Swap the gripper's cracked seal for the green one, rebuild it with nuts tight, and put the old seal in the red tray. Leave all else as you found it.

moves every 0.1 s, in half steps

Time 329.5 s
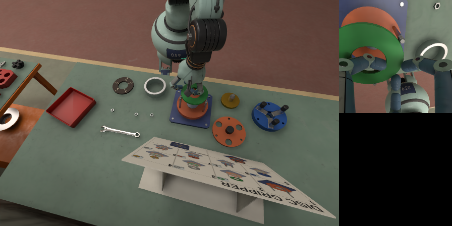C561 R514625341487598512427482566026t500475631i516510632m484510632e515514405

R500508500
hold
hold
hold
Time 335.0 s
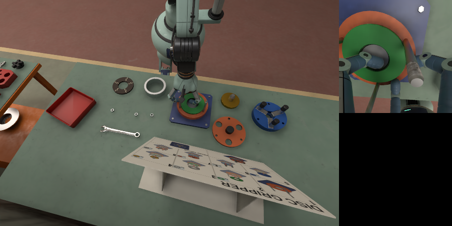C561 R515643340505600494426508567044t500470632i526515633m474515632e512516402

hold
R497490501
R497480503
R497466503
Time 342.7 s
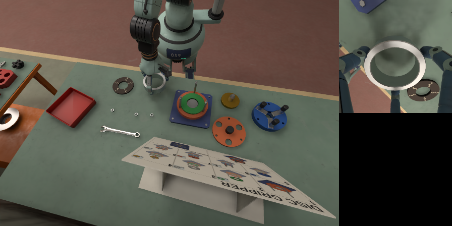C561 R481638361500600499405500469096t500444647i548527647m451528646e502510413

R500410500
R506400496
R517396487
R546420469
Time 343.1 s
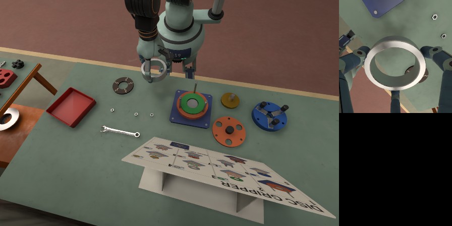C561 R484616359500600499405500469096t500444647i548527647m451528646e507504426

R575456449
R594482436
R599494435
R595500438
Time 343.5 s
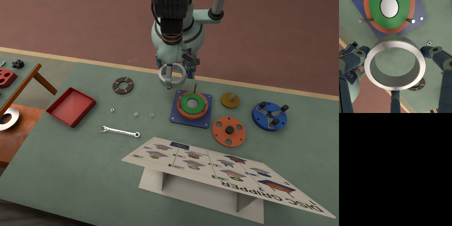C561 R504612346500600500405500470096t500444647i548527647m451528646e510505422

R590500443
R577502451
R564504458498500499500
R545510470
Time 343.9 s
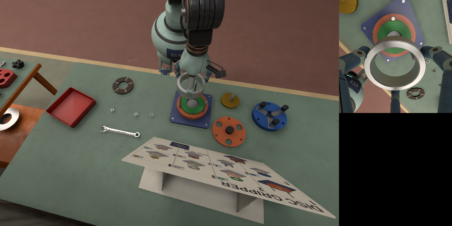C561 R520613335499600500405499470096t500444647i548527647m451528646e514509413

R529516482
R513510492
R505504497
hold
hold
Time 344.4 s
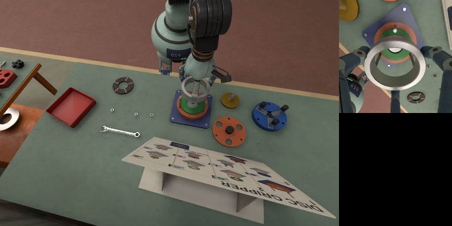C561 R522615334500600499405500470096t500444647i548527647m451528646e515511410

R498504499501500498500
R498508499i469485494m530481494
R500510500
R502512501
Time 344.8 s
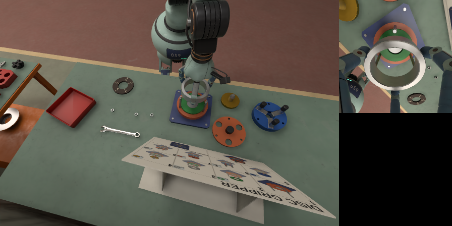C561 R522617334501600500405501470096t500444647i547528647m451527646e515511409

R500512500
R500510500
R500506500
hold
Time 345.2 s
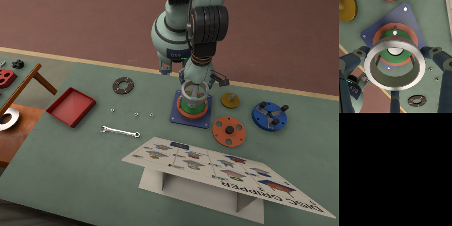C561 R523620334501600500405501470096t500444647i547528647m451527646e515512408

Ri471484494m531483494
hold
R499500502
R499514502
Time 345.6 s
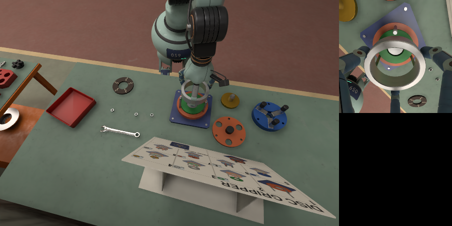C561 R522620334501600499405501470096t500444647i548528647m451528646e515512408

R500528500
R500540500
R500544500
R499544502
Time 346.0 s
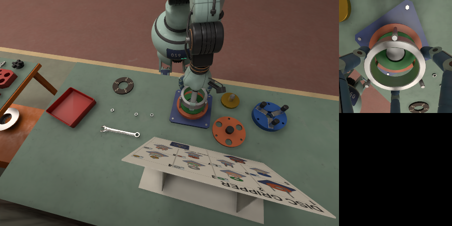C561 R522628334501600500405501470096t500444647i548528647m451528646e515515404

R499542502
R500536500
R500526500t500517499i477488497m524486497
R499514502t500506500i492496500m508495500
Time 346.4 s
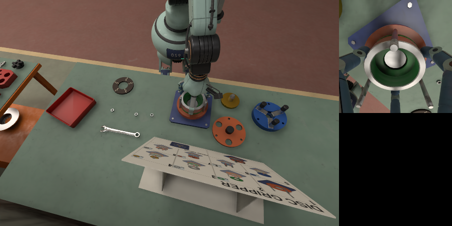C561 R522636334501600500405501470096t500444647i548528647m451528646e515518400

Rt500499500i501501500m499501500
R500502500t500497500i503502500m497502500
Rt500495500i504502500m496502500
Rt500488500i511506500m490506500
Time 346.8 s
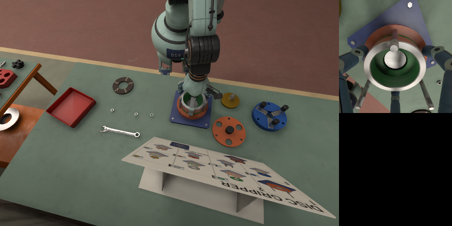C561 R522637334501600500405501470105t500439647i552530647m447530646e515518400

Rt500490500i509505500m492505500
Rt500495500i506503500
Rm499501500
hold
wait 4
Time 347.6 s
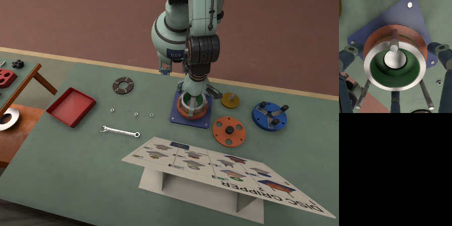C561 R522636334501600500405501470121t500432647i559534647m441534647e515518400

R500480500
R500464500499500502500t500507500i495497500m505497500
R500462500t500513500i490494500m511494500
R502470501i490494500
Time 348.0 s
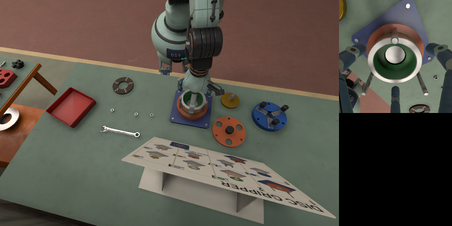C561 R522631334500600499405500470110t500438647i555531647m445531647e515515403

R502472501t500507500i490494500m511494500
R502470501t500503500i490494500m511494500
R508466501t500503500i490494500m511494500
R516468503500502500500t500505500i490494500m510494500
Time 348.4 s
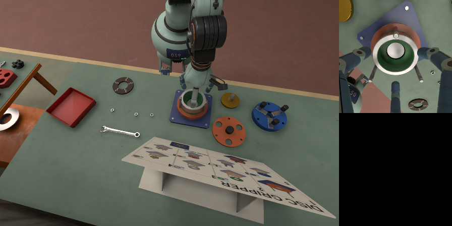C561 R523624334500600499405500470085t500446647i543524647m458524647e515513406

R526470504t500508500i489494500m510494500
R535474507t500508500i489494500m510494500
R546478508t500511500i489494500m510494500
R549484510t500512500i489494500m510494500
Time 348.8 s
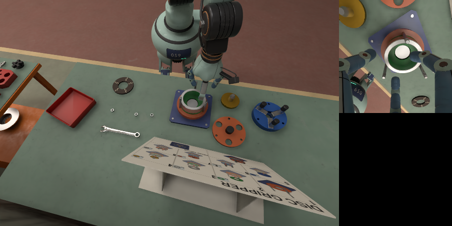C561 R531618335500600499404500470060t500455647i530517647m470517647e517511410

R553490511t500512500i495497500m504497500
R557496512t500512500i496498500m504498500
R557500512t500504499i494497498m505497498
R557502512t500512496i481489492m519489492
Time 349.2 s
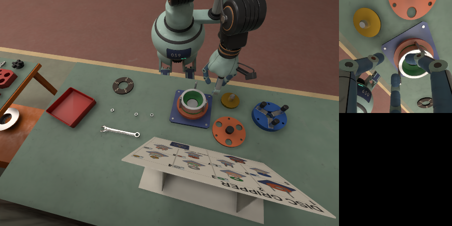C561 R543617338500600499404499470041t500469647i523513647m476514646e521511411

R558502510t500504499i496498499m504498499
R558504510t500513496i489493494m511494495
R555508511t500498502i510506504m491505504
R553512513t500497502
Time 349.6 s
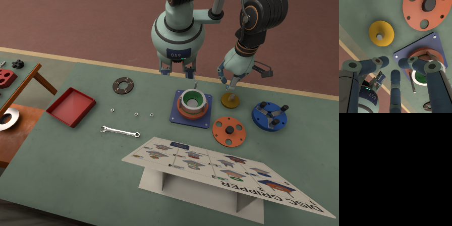C561 R555618340500600499404500470019t500479644i513507642m487508643e525512410

R545520510
R537528508
R530532505
R524530504m499501500
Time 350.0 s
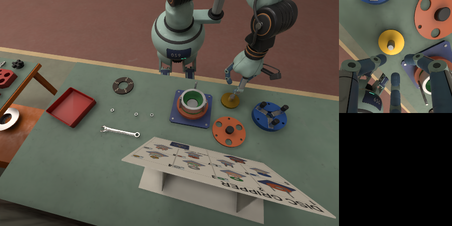C561 R564623342500600499404500470037t500473646i523513647m478513646e529515407

R516532503
R508532502
R501530503
R500524500
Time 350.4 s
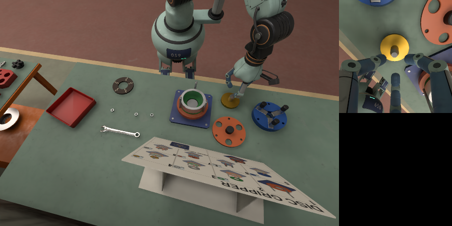C561 R566630342500600499404500470037t500473646i523513647m477513646e531517404

R500514500
hold
R500500500
hold
R500502500
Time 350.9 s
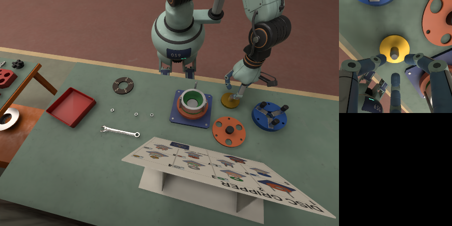C561 R566632342500600499404500470037t500473646i523513647m477513646e532518404

R502522501
R501542503
R501550503
R501548503
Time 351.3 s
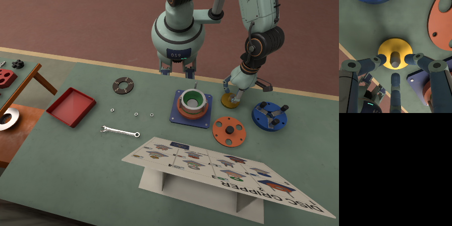C561 R567641343500600499404500470037t500473646i523513647m477513646e533520400

R499540502
R499530502
R500516500
hold
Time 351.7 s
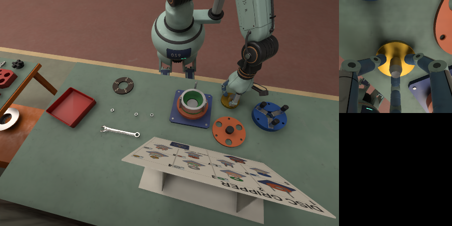C561 R567646343500600499404500470037t500473646i523513647m477513646e535523398

hold
Rt500505500i496497500m504498500
hold
Rt500505500i496497500m504498500
Rt500505500i495498500m504498500
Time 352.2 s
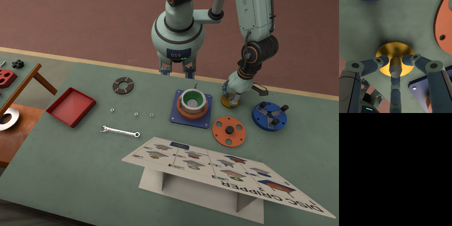C561 R567646343500600499404500470028t500479646i519511647m481511646e535523398

Rt500505500i495498500m504498500
Rt500505500i495498500m504498500
Rt500505500i495497500m504497500
Rt500499500i500499500m504497500
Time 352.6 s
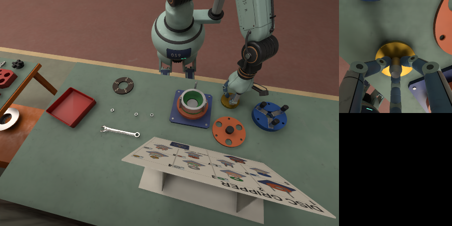C561 R567646343500600499404500470019t500483647i515509648m485509647e535523398

Rm504497500
Rt500506497i492495496m505497497
Rt500515494i482490490m514492491
Rt500518492i479488487m518489488
hold
Rt500515493
hold
Rm518490489
hold
R500498500
R500488500
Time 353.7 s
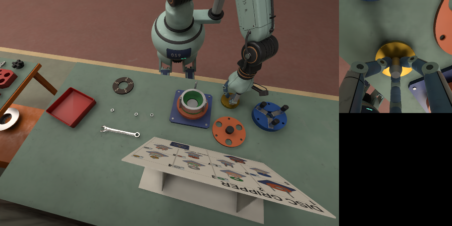C561 R567646343500600499404500470016t500484646i514509647m487508646e535523398

R500474500
R500458500t500517491i478486486m520488487
R500442500t500519490i476485484m522487485
R500428500t500521488i474484481m524486482
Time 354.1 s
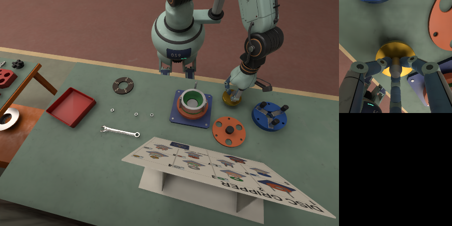C561 R567640343500600499404500470016t500484646i514509647m487508646e533520401

R500414500m524486483
R496404499
R489398496
R457416490
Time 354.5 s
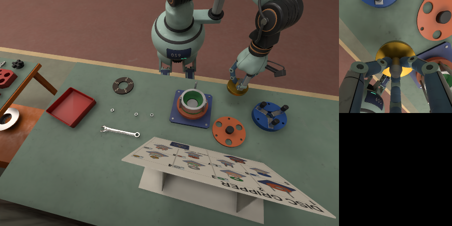C561 R566618343500600499405500470015t500485646i514509646m487508646e528513410

R421444483500498500500
R400472478
R392490476
R396498477
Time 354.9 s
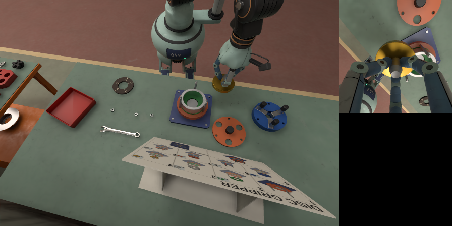C561 R545610338501600499405500469015t500485646i514509646m487508646e521510413

R404498480
R415498483
R431502486
R451510490
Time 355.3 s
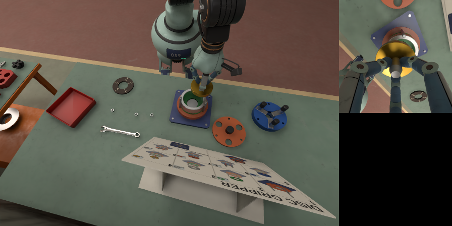C561 R527610335501600499405500469015t500485646i514509646m487508646e516510413

R471514493
R487510496
hold
hold
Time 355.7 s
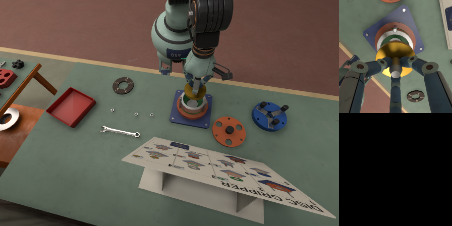C561 R523613334500600499405500469015t500485646i514509646m487508646e515510411

Rm524487484
hold
hold
R499504502499500497500
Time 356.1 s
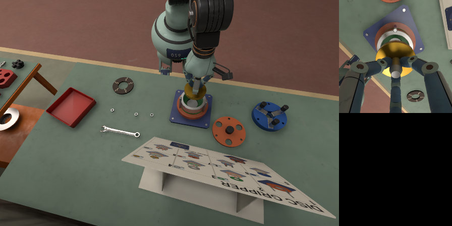C561 R523613334500600499405500469015t500485646i514509646m487508646e515510411

R499512502497500495500
R499516502
R500516500499500497500
R500516500
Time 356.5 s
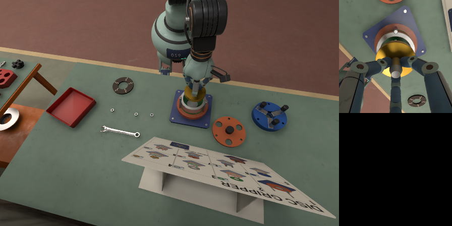C561 R523617334503600497405502469015t500485646i514509646m487508646e514511411

R499514502
R499514502
R498514499
R498514499
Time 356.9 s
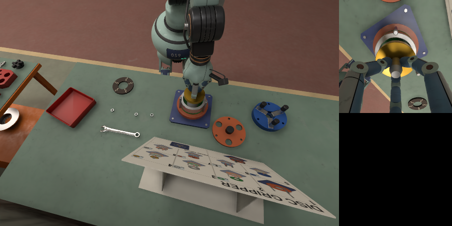C561 R522620334503600497405502469015t500485646i514509646m487508646e514512409

R500514500
R502516501
R500516500
R499516502
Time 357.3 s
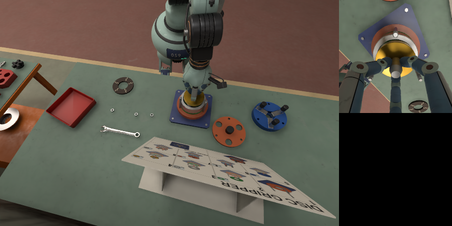C561 R523624334503600497405502469015t500485646i514509646m487508646e515513407

R499514502
R500514500
R500514500
Rt499522488i473484481m523487485
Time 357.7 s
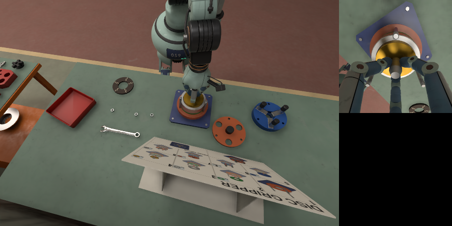C561 R523628334503600497405502469015t500485646i514509646m487508646e515514406

hold
hold
R500488500
R500476500
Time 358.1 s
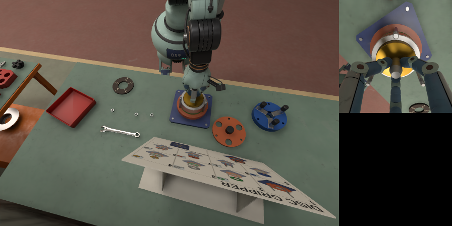C561 R523626334503600497405502469015t500485646i514509646m487508646e515514406

R500470500
R500470500
R500470500
R499472502
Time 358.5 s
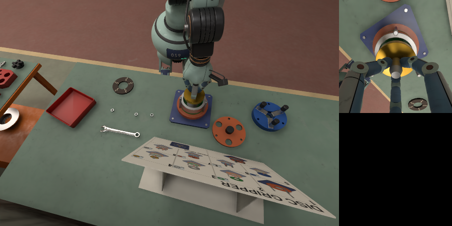C561 R523620334503600497405502469015t500485646i514509646m487508646e514512409

R499472502
R500470500
R500470500
R500474500
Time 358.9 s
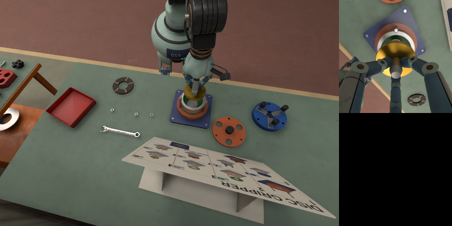C561 R523614334503600497405502469015t500485646i514509646m487508646e514510412

R500484500
hold
hold
R501504498502500501500
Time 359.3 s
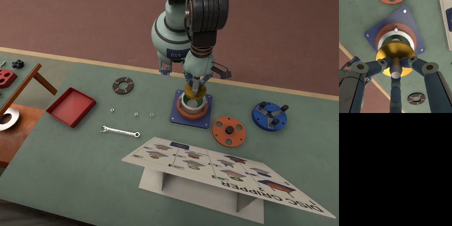C561 R523613334503600498405502469015t500485646i514509646m487508646e514510412

R501510498503500503500
R501514498503500503500
R502516501
R502516501
